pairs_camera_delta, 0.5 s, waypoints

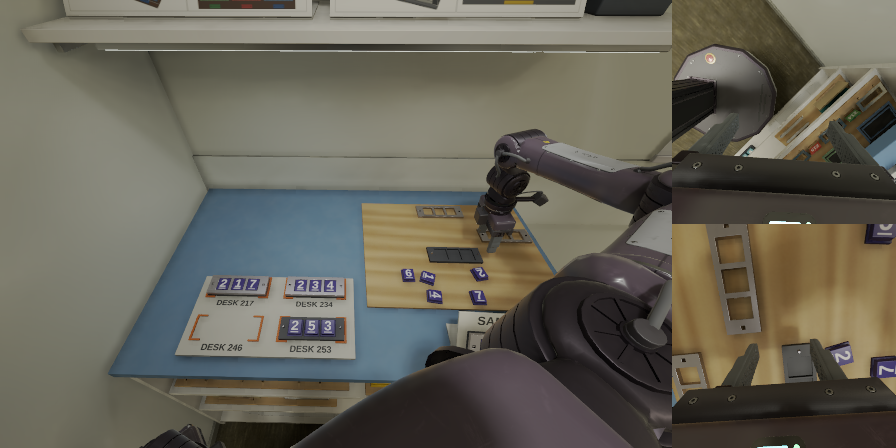R 425 42 759, 17 69 70, -4 72 -70, 63. L -208 419 444, -12 69 72, -62 -61 49, 110. Base. Head -34 46. Camera 640, 0 -69 -72

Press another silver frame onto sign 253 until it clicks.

R: position x=+95 y=-36 z=+42 rotation rx=+0.2 ry=+1.7 rz=-1.6 | L: position x=+0 y=+0 z=+0
